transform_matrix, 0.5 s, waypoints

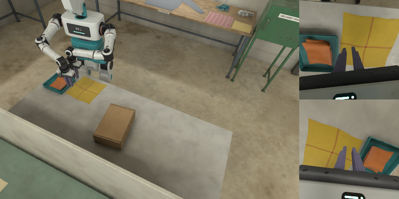R 501 39 106, -5 0 -100, 3 -100 0, 18. L 394 36 106, 5 0 -100, -3 100 0, 18. Base. Camera 1506 888 1327, -65 -10 -75, -24 97 7
right matrix: 0.998 0.033 -0.045 0.501 0.033 -0.999 -0.005 0.039 -0.045 0.003 -0.999 0.106; gripper: 0.018
left matrix: -0.998 -0.029 0.049 0.394 -0.029 1.000 -0.001 0.036 -0.049 -0.002 -0.999 0.106; gripper: 0.018
base: 0.000 0.000 0.000

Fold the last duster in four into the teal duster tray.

right matrix: 0.998 0.032 -0.046 0.501 0.032 -0.999 -0.007 0.039 -0.046 0.006 -0.999 0.106
left matrix: -0.998 -0.028 0.049 0.394 -0.029 1.000 -0.001 0.036 -0.049 -0.002 -0.999 0.106
base: 0.000 0.000 0.237
